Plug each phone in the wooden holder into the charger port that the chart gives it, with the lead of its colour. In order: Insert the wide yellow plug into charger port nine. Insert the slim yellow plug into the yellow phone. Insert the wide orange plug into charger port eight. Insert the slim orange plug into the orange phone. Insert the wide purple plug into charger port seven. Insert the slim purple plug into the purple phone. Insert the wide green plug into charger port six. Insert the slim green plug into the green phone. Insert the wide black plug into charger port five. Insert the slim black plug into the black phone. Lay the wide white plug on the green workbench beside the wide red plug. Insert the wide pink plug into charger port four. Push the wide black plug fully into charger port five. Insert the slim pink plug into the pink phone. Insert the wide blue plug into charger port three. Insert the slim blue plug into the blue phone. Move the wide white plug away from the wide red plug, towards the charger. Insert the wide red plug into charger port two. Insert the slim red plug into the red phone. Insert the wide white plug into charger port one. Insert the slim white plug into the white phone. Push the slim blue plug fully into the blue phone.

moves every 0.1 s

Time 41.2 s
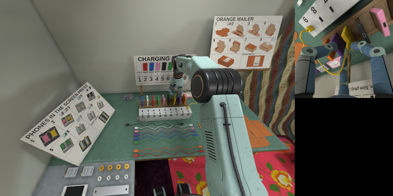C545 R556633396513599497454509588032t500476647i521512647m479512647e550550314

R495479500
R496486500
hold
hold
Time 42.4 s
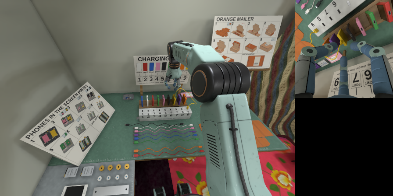C545 R544613391511599498453507588032t500476647i521512647m479512647e546542308

R480492454500499504500
R482501446500499504500
R484505446499499503500
R484507446499499503500
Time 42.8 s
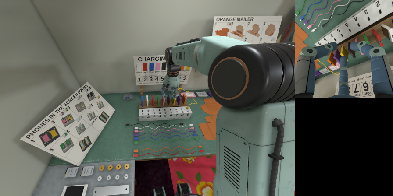C545 R537614371507600498451505587032t500476647i521512647m479512647e545526290

R483507446500499504500
R482508446500499504500
R479511448499499504500
R473516453499499503500
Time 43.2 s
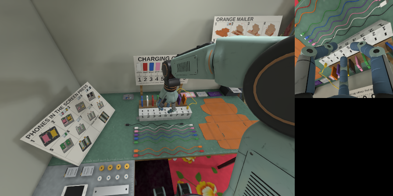C545 R529618348502600499450502587032t500476647i521512647m479512647e546516273

R468521460499498503500
R465525465499498504500
R463527467500499504500
R462527468500499504500
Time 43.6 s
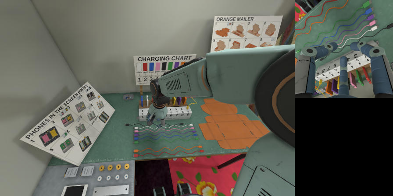C545 R512630329497600499448499585032t500476647i521512647m479512647e544514268

R461528467500499504500
R462527468500499504500
R462528469500499504500
R466534472500499504500
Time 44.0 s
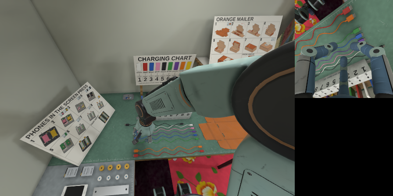C545 R495642315492600500447496585032t500476647i521512647m479512647e538516270

R472539477500499504500
R483539486
R493537495
R498529500
